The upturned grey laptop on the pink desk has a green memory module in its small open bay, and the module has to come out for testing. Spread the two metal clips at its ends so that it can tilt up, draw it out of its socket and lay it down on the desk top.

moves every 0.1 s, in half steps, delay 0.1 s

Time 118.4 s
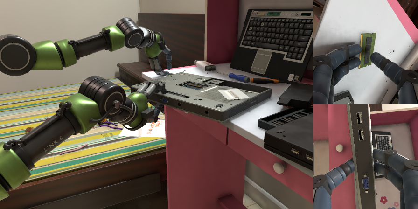C520 R501560441553499585499400499017t500483644i512516645m488516645e411561334 L508557520535585540556447563014t500516646i512485647m488485647e404527442

L488492486
L486484483
L482472481
L480456477
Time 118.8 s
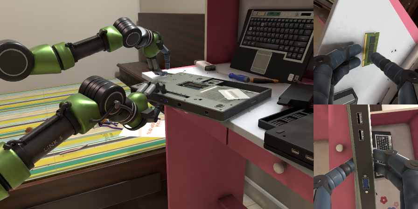C520 R501560441553499585499400499017t500483644i512516645m488516645e411561334 L506556518535585540556447563014t500516646i512485647m488485647e402531440

L476438473502500499500
L468428464507500495500
L461420457510500490500
L455422448517500486500
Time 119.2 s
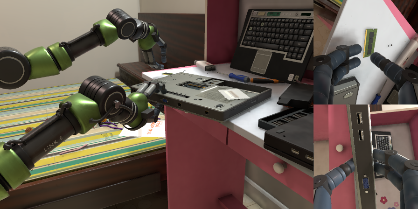C520 R501560441553499585499400499017t500483644i512516645m488516645e411561334 L502546513537583542555445562014t500516646i512485647m488485647e399537437

L456430450516500484500
L461444457515500487500
L471462469510500490500
Rt500527486i500477490 L483478482
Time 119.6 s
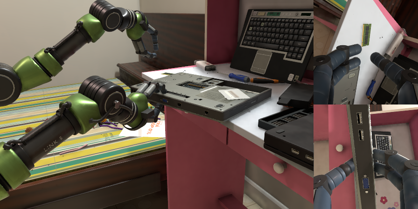C520 R501560441553499585499400499017t500483644i512516645m488516645e411561334 L495535505544575549550434556014t500516646i512485647m488485647e394545432

L493490493503500498500
hold
hold
hold
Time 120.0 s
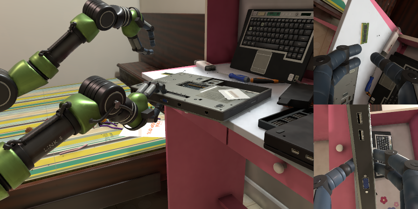C520 R501560441553499585499400499017t500483644i512516645m488516645e411561334 L494534504545574550549433555014t500516646i512485647m488485647e393546431

hold
hold
L502498499
hold
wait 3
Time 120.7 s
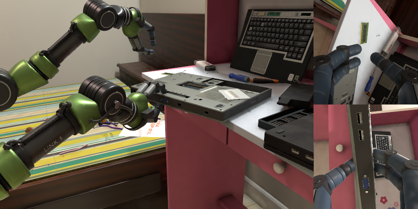C520 R501560441553499585499400499017t500483644i512516645m488516645e411561334 L494534504545574550549433555014t500516646i512485647m488485647e394546431

R499500503500502500500
R501500509500506500500
R504500517498510501500
R506498523498514501500
R509500528498516501500
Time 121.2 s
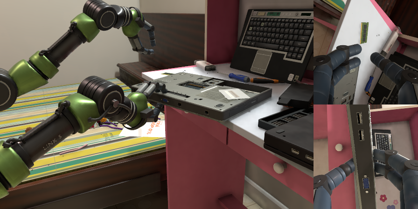C520 R501560443557499582499400499017t500483644i512517645m488517645e411560335 L494533504545574550549433555014t500516646i512485647m488485647e394546431

R510500529498516501500
R511500531498518501500
R510500529498518501500
R512498528500518500500
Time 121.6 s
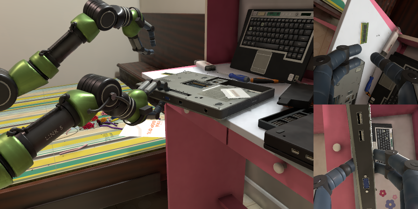C520 R504560448566499576499400499017t500483644i512517645m488517645e411558340 L494534504545574550549433555014t500516646i512485647m488485647e394546432

R511498527500516500500
R510498522498514501500
R510498518498512501500
hold
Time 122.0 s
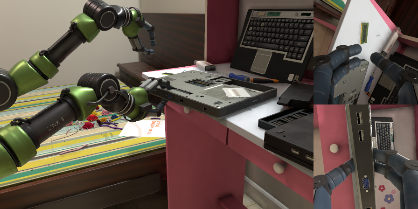C520 R505560451570499571499400500017t500483644i512517645m488517645e412555344 L494534504545574550549433555014t500516646i512485647m488485647e394546431

hold
hold
hold
R502498503501504502500
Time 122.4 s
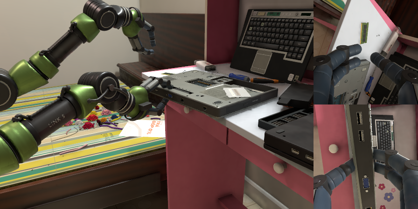C520 R506560452571499570499400500017t500483644i512517645m488517645e412554345 L494534504545574550549433555014t500516646i512485647m488485647e394546431

R506498508501508502500
R509498513498512501500 L499498498
R512500518498514501500
R514500520498514501500
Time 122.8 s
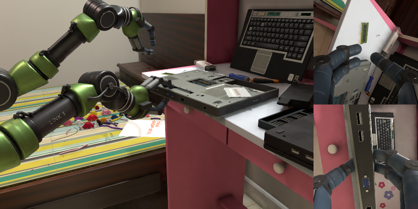C520 R507560453575499566499400500017t500483644i512517645m488517645e413552348 L494534504545574550549433555014t500516646i512485647m488485647e394546432

R514498520500514500500
R511498517498514501500
R511498512499512503500
R508498509
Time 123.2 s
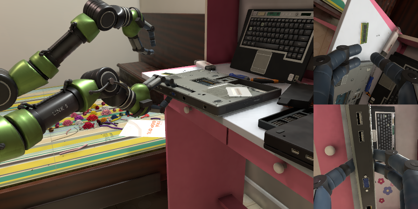C520 R509560456579499561499400500017t500483644i512517645m488517645e414548352 L494534504545574550549433555014t500516646i512485647m488485647e394546432

R506498505500506500500
R504498502500504500500
Ri500478490m500477489
hold
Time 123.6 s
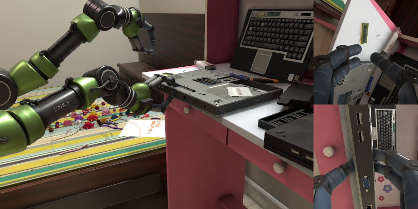C520 R510560457581499559499400499017t500483644i512517644m488517645e414547353 L494534504545574550549433555014t500516646i512485647m488485647e394546432

hold
R500498500t500514494i500488496m500488495 L494496495502500499500t500508500i500492500m500492500
Rt500499500i500499500m500499500 L489494491503500498500t500516500i500484500m500484500
Rt500498500i500501500m500501500 L484490487505500497500t500517500i500483500m500483500
Rt500498500i500502500m500503500 L480488485505500494500
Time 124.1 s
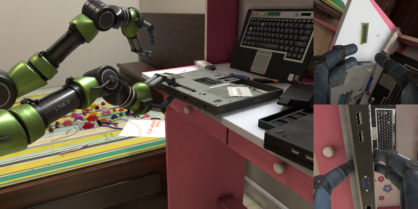C520 R510560457581499559499400500021t500480644i512518645m488518646e415546354 L493533503546573551548431554043t500531646i512471647m488471647e393547431

Rt500497500i500503500m500503500 L477488484505500494500i500494499
R498498497t500492500i500508500m500509500 L476490483505500494500
R493498493t500487501i500514501m500513500 L479488483507500495500
R487498487i500511501 L479488483507500495500
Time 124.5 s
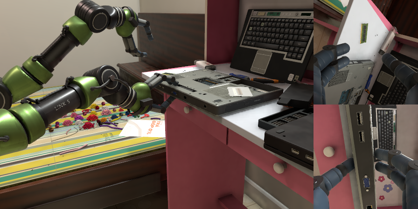C520 R510560457581499559499400500035t500473644i512525645m488526646e414547354 L490532501548570553546428552050t500534646i512467646m488467647e389551429

R473498478t500493501i500507501m500507500 L479486483508500494500
R460496469i500503501m500503501 L476488483508500494500
R442496457 L476488483505500494500
R429490449 L479488483505500494500
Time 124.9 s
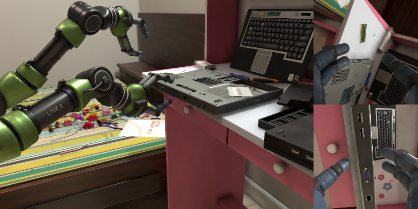C520 R502560452581499559499400500049t500467645i512533647m488533647e410552349 L485530499550566556544425549050t500534646i512467646m488467647e386554426

R421484440 L479488483505500494500
R417478438 L479488483507500495500
R424474443 L481490486507500495500
R437476454 L485492489
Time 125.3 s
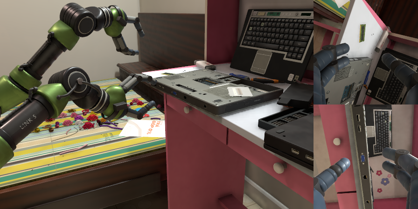C520 R489556442581499559499400500049t500467645i512533647m488533647e401562340 L482528496552562558541422546050t500534646i512467646m488467647e383557425

R460482469
R480490485
hold
L499496498
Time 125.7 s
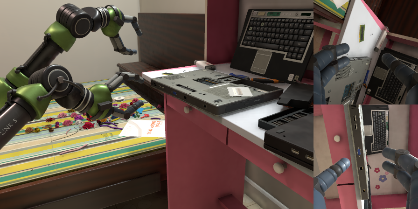C520 R485555440581499559499400500049t500467645i512533647m488533647e398564336 L482528496553562559541421546050t500534646i512467646m488467647e382558424

hold
hold
hold
L499498498
hold
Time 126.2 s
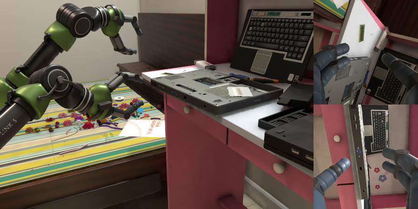C520 R485555440581499559499400500049t500467645i512533647m488533647e398564336 L482527496553562559541421546050t500534646i512467646m488467647e382558424

hold
hold
hold
hold
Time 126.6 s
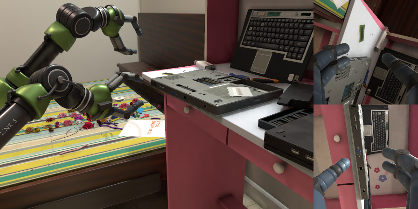C520 R486555440581499559499400500049t500467645i512533647m488533647e398564336 L482528496553562559541421546050t500534646i512467646m488467647e382558424

hold
hold
hold
hold
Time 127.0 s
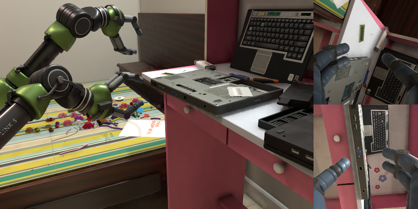C520 R486555440581499559499400500049t500467645i512533647m488533647e398564336 L482528496553562559541421546050t500534646i512467646m488467647e382558424

done
